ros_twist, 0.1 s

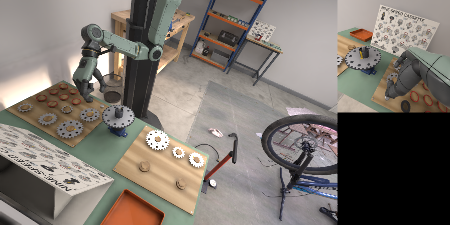R 312 -381 122, 27 26 -93, 69 -73 0, 34, tips 21 21 134, 20 94 140, 8 53 90, -13 48 80. Base. Camera 900 -448 637, -55 48 -68, 43 87 26

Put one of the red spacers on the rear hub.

twist: {linear: {x: -0.183, y: -0.099, z: -0.086}, angular: {x: -0.12, y: 0.13, z: -0.31}}
gripper: {position: 0.028}
thumb: {thumb_x: 0.007, thumb_y: 0.039, thumb_z: -0.008}
index: {index_x: 0.006, index_y: 0.028, index_z: 0.017}
middle: {middle_x: 0.000, middle_y: 0.000, middle_z: 0.000}
ring: {ring_x: 0.000, ring_y: 0.000, ring_z: 0.000}
cmd_vel: {linear: {x: 0.000, y: 0.000}, angular: {z: 0.00}}
